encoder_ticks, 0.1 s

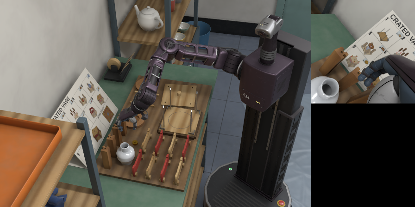R joints 116 45 -130 85 72 -68 91, 593 -324 205, -1 0 -100, 68 -73 -1, 44, tips 12 11 104, 20 68 106, 5 68 105, -8 34 56, -18 33 50. Torso joints 679. Base. Camera 1345 686 1468, -50 -55 -67, -71 70 -4
3369,2559,569,3018,2867,1270,3084,44,12,11,104,20,68,106,5,68,105,-8,34,56,-18,33,50,679,0,0,2048

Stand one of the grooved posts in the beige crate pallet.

3285,2503,593,2793,2906,1284,3033,44,12,11,104,20,68,106,5,68,105,-8,33,56,-18,33,50,680,0,0,2048
